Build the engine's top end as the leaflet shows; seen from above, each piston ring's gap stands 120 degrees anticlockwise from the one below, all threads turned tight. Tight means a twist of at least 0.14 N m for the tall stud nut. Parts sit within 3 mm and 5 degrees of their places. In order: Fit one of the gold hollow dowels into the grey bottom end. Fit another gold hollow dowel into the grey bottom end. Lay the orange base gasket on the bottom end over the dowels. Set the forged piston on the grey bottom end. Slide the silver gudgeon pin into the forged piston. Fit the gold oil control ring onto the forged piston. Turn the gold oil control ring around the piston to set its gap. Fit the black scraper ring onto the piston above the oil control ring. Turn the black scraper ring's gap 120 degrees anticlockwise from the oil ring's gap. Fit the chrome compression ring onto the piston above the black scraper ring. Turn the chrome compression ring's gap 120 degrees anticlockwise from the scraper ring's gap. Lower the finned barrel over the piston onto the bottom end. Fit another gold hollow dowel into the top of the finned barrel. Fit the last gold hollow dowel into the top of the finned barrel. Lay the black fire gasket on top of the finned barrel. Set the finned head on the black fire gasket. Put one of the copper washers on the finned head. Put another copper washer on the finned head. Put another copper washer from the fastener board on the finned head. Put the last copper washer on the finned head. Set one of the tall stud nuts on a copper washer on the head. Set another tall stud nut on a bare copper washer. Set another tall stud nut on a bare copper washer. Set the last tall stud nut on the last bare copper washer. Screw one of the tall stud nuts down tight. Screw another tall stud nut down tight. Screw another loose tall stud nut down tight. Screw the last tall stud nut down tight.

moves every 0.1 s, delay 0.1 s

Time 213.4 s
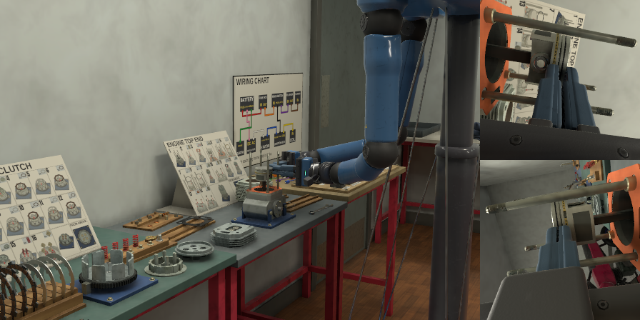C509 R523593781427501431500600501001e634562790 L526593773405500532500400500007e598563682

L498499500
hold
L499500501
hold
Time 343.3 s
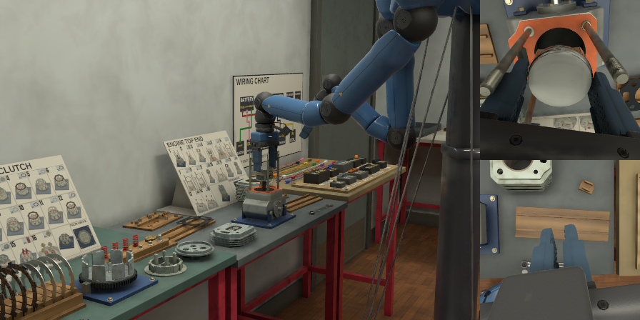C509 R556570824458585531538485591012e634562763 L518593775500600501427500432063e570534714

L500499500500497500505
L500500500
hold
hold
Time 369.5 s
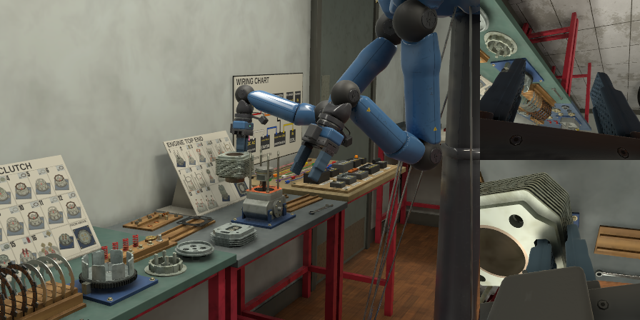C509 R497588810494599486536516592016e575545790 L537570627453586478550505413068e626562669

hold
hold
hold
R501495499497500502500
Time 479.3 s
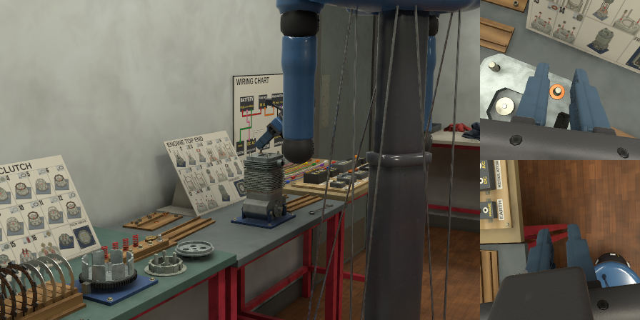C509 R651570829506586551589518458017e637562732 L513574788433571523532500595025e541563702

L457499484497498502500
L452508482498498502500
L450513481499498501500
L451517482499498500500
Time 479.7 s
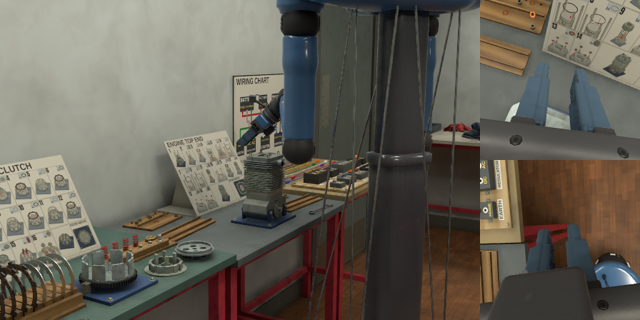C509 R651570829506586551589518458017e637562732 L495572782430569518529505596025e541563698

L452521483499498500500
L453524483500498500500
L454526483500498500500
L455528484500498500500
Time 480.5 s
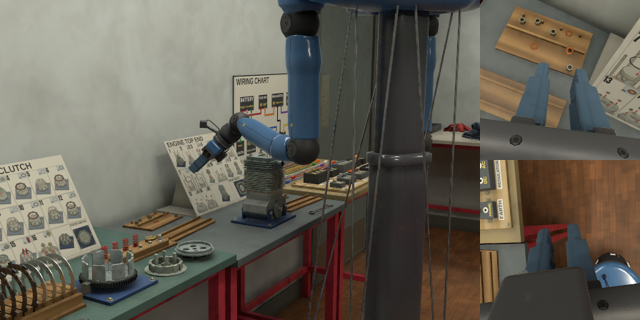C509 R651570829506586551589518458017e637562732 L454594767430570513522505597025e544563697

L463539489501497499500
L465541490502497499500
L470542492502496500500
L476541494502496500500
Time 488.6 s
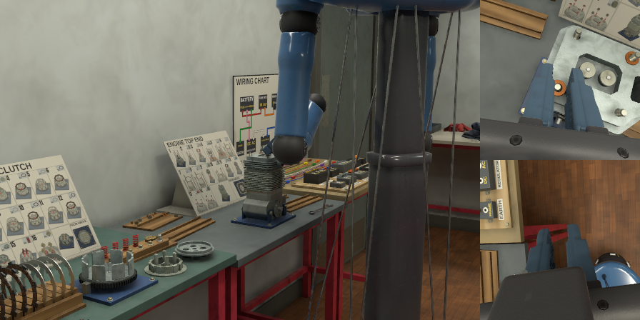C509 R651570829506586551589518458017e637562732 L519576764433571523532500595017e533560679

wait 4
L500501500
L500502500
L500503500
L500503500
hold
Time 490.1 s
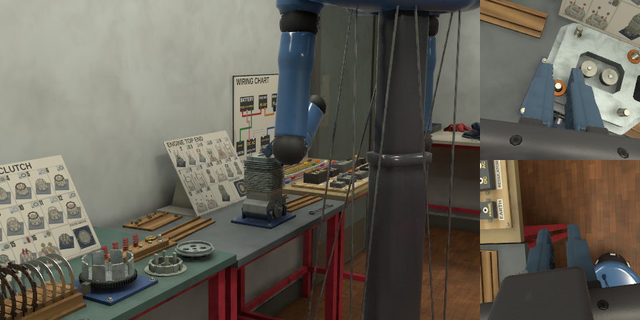C509 R651570829506586551589518458017e637562732 L519577764433571523532500595017e532560679

hold
hold
hold
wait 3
L500490500501499499500
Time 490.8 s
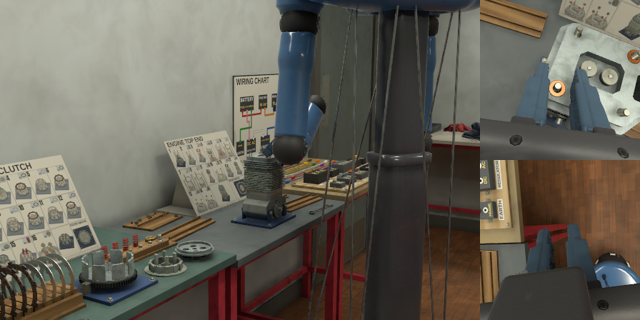C509 R651570829506586551589518458017e637562732 L519577764433571523532500595025e532560679

L499482500502497497500
L495483499507489493500
L489487498513480488500
L483493498515475485500
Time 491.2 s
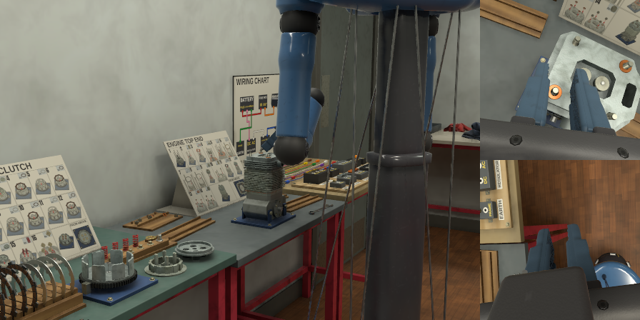C509 R651570829506586551589518458017e637562732 L518572763435573521524493597025e534560681

L479498499515473485500
L477503501514472485500
L476506502514472485500
L476508502514471486500
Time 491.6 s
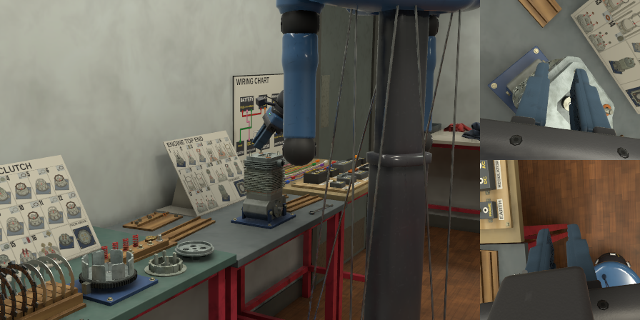C509 R651570829506586551589518458017e637562732 L509571763446583515480470593025e541561685

L477509503513471487500
L477510503512471487500
L477511503512470487500
L478511503511470487500
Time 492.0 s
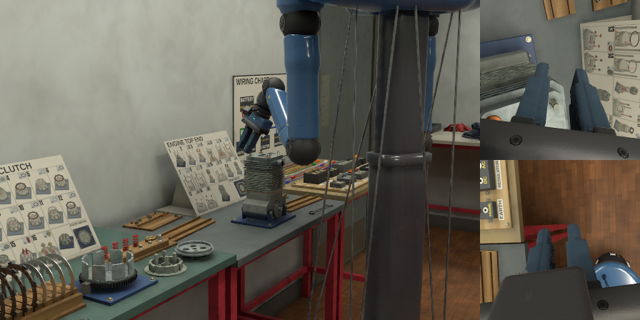C509 R651570829506586551589518458017e637562732 L498575764459591512435462567025e544562692

L479511504511470488500
L479511504511470488500
L480511504510470487500
L480511504509469488500
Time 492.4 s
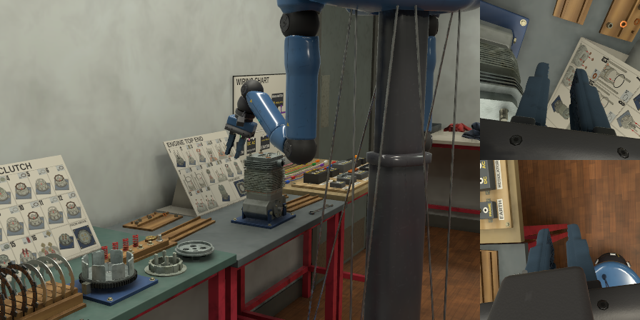C509 R651570829506586551589518458017e637562732 L489580766473595512407470523025e542563699

L480511504509469488500
L480511504509469488500
L480511504508469488500
L480511504508469487500
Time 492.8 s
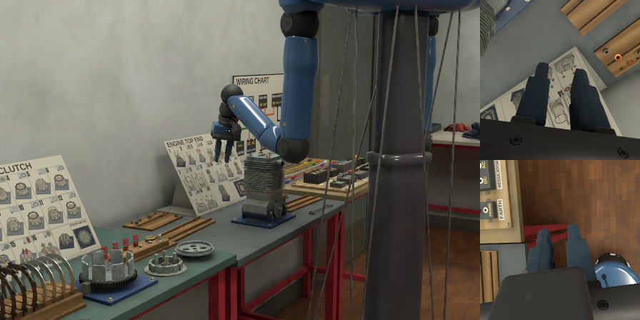C509 R651570829506586551589518458017e637562732 L480585768485598515404490473025e537563705

L481511505508468487500
L481511505508468488500
L480511504507469488500
L480511504507469487500
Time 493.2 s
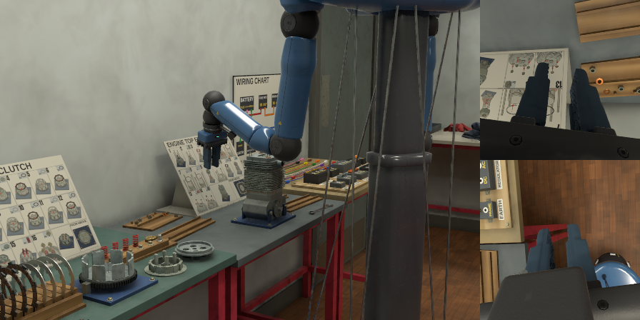C509 R651570829506586551589518458017e637562732 L472590769494597522424510435025e531562709

L480511505507469487500
L480511505507469486500
L480511505506469486500
L479511505506468486500
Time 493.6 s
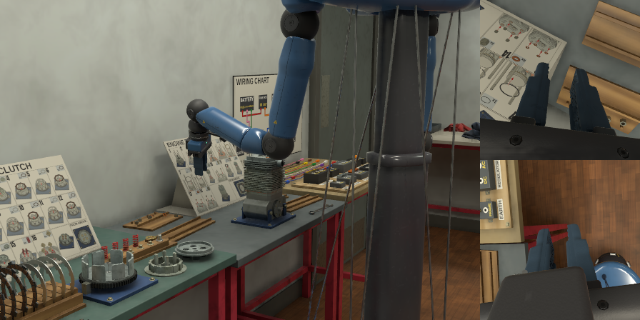C509 R651570829506586551589518458017e637562732 L462596772502594533473532409025e525561711

L478512505507469486500
L478512505507469486500
L478512505506469485500
L477512505506470485500
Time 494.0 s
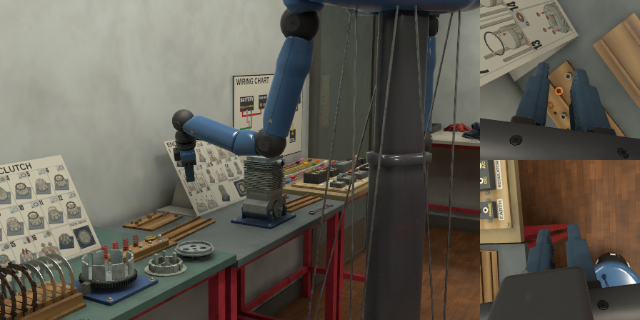C509 R651570829506586551589518458017e637562732 L452601774504590544526541413025e520560712

L476512505507470485500
L475512505507470485500
L474513505507470484500
L473514504508470484500
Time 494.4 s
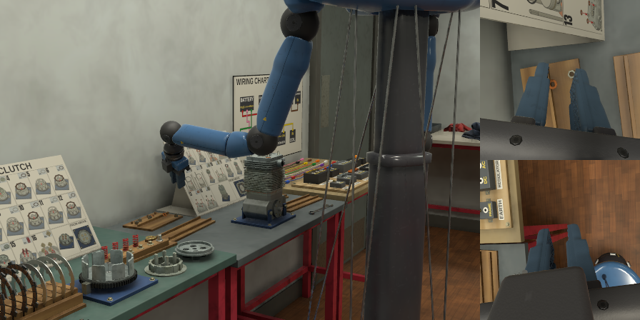C509 R651570829506586551589518458017e637562732 L441607776502584555571537440025e513558713

L472514504508470484500
L471514503508471484500
L472513502508473485500
L476510500507476487500
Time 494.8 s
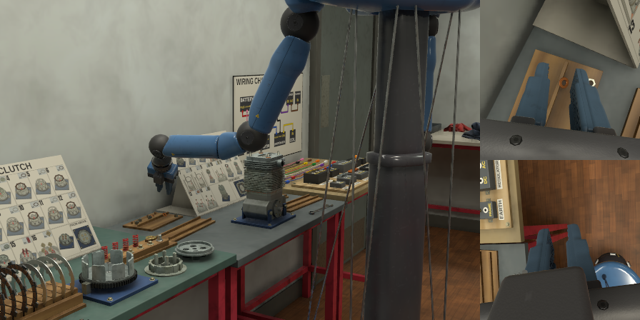C509 R651570829506586551589518458017e637562732 L429613778496576564597520483025e505555714

L481507500506481489500
L487504499505486492500
L492501498503490495500
L496500498501495497500
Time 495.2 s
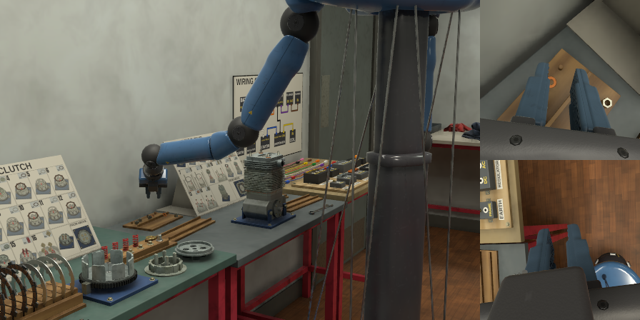C509 R650570829506586551589518458017e637562732 L420617778489571569599502514025e500552714

hold
hold
hold
R500502500 L501502501
R500509500e500509500 L501509500e501509500
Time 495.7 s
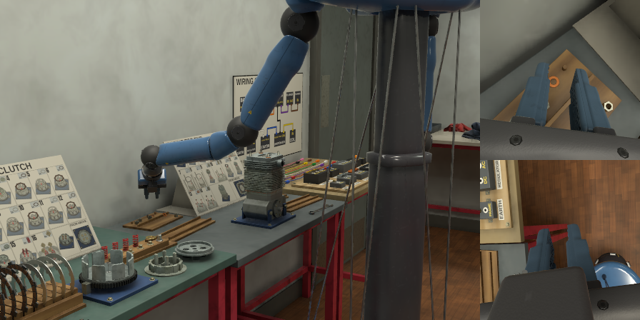C509 R651570829506586551589518458017e637562732 L419617777487571569598500518025e499552714

R500516500e500518501 L500516500e501518500
R500519500e500522501 L500519500e501522500
R500516500e500518501 L499516501e500518500
R500510500e500511501 L500510500e500511500
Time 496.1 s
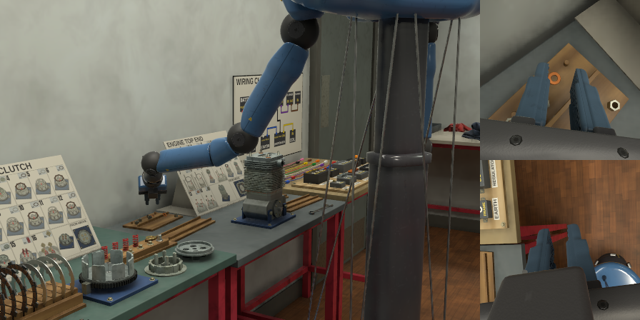C509 R651576829506586551589518458017e637568732 L419623777487571569598500518025e499558714

hold
hold
hold
hold
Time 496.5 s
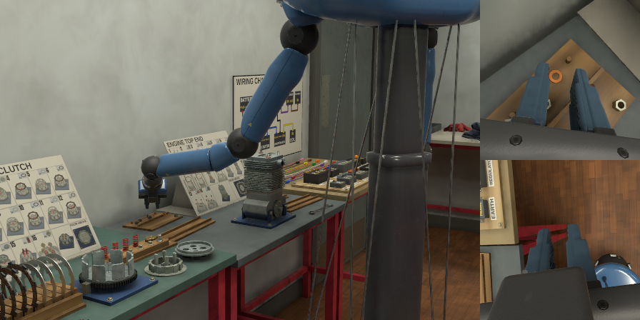C509 R650579829506586551589518458017e637571732 L419626777487571569598500518025e499561714

hold
L499501500
hold
hold
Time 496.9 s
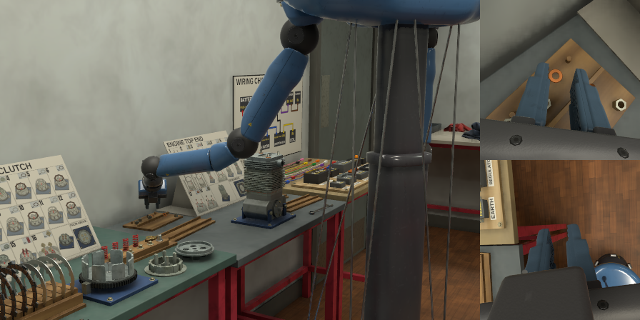C509 R650579829506586551589518458017e637571732 L419626777487571569598500518025e499561714

hold
L498504505501499501500
L497510510
L497512511
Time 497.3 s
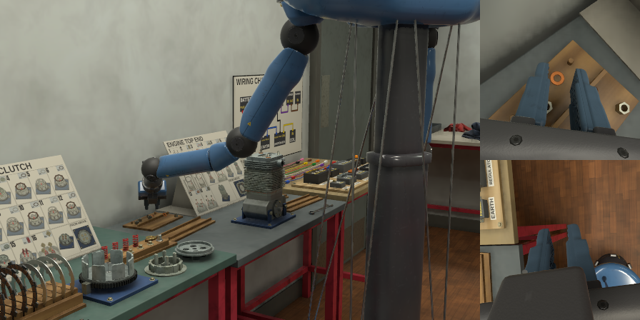C509 R651579829506586551589518458017e637571732 L418628779486570570598500519025e498560715

L498511509
L499510506
L500509503
L500506501
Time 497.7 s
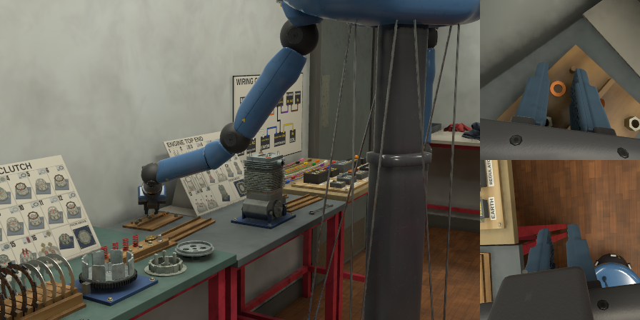C509 R650579829506586551589518458017e637571732 L417633782486570570598500519025e494557717

L500504500
hold
hold
L500501500500500500497
hold
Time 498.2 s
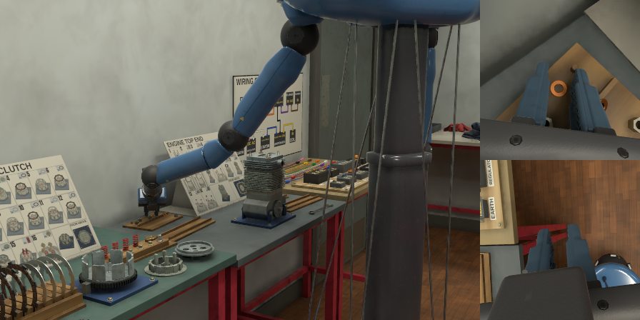C509 R651579829506586551589518458017e637571732 L417634783486570570598500519025e492556718

hold
hold
L500501500499500500497
hold
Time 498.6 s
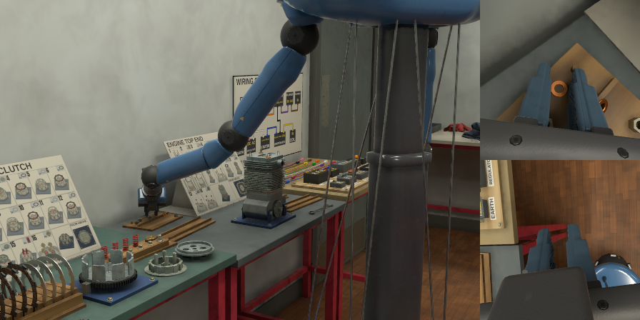C509 R651579829506586551589518458017e637571732 L417634783486570570598500519019e492556718

L501501500500500500497
hold
L500501500500500500497
hold
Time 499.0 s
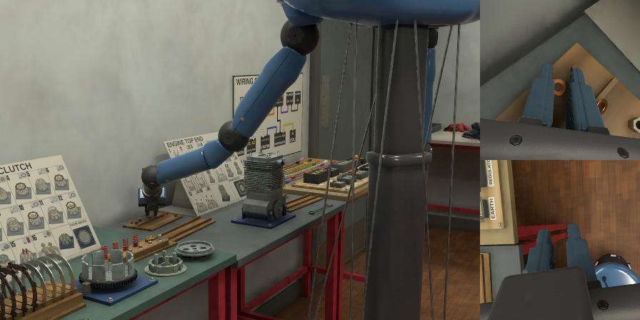C509 R651579829506586551589518458017e637571732 L417634783486570570598500519017e492556718

hold
hold
L500490500500500500491
L502479499500500500491
L511470496502503500492
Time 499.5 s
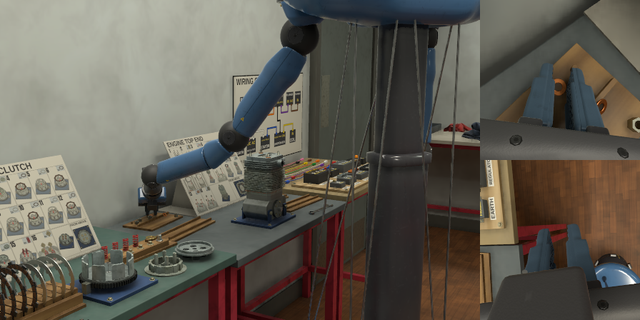C509 R650579829506586551589518458017e637571732 L417632783486570570598500519017e493557718

L521465493503507499500
L530462493504508499500
L537461494504508499500
L541462494503508499500
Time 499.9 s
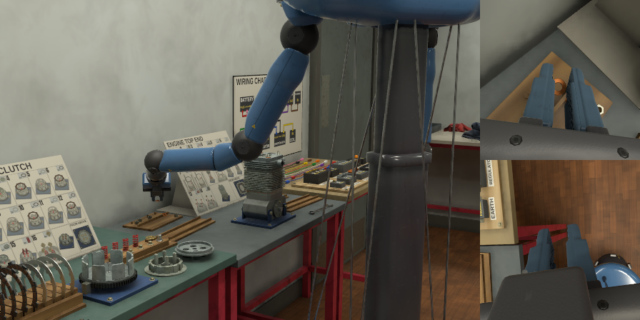C509 R650579829506586551589518458017e637571732 L425618780492568573599499512017e505564713

L541463495503508499500
L543464496502508499500
L544465496502508499500
L544467496502507499500
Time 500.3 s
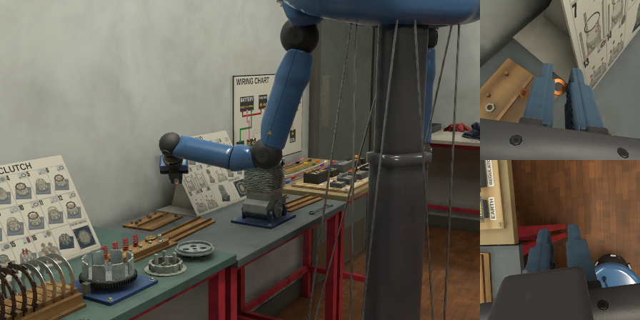C509 R650579829506586551589518458017e637571732 L443601778500565576600499501017e519569708

L545468497501507499500
L546468498501508499500
L547469497501508499500
L547470497500508500500
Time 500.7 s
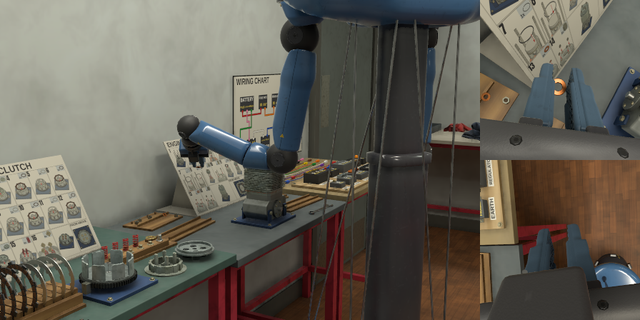C509 R651579829506586551589518458017e637571732 L463587777509564576600498490017e530571705

L548471498500508500500
L549473498500509500500
L549475497499509500500
L548479497498510500500
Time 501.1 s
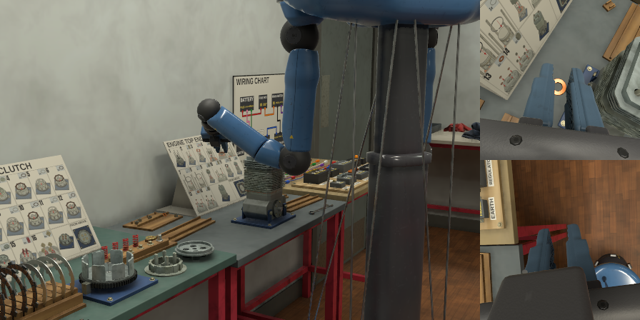C509 R650579829506586551589518458017e637571732 L484574775517565574598499479017e539572702

L545486498498511501500
L537497498497511502500
L527507498496511503500
L514513499497508502500
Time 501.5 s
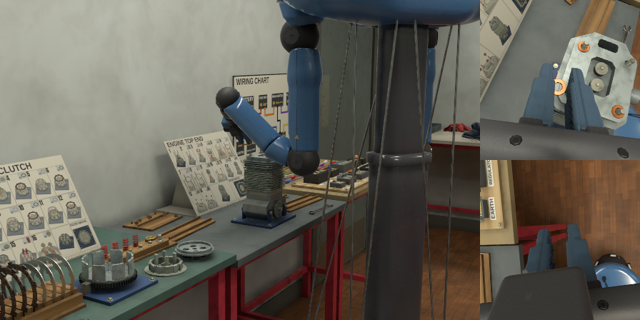C509 R651579829506586551589518458017e637571732 L502568774525568569594500466017e545572699

L504514500
L500510500500501500500
hold
hold
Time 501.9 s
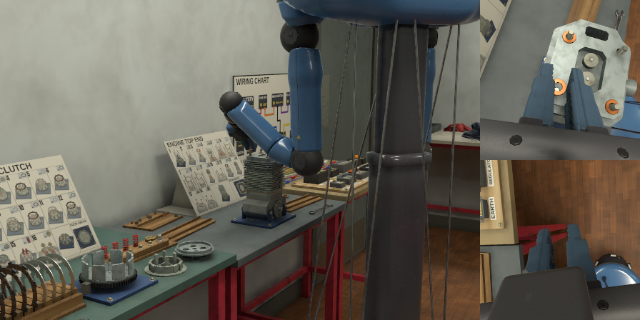C509 R650579829506586551589518458017e637571732 L507574774530570565591501458017e547571697

hold
L500499499
L499499498
L499500499
hold
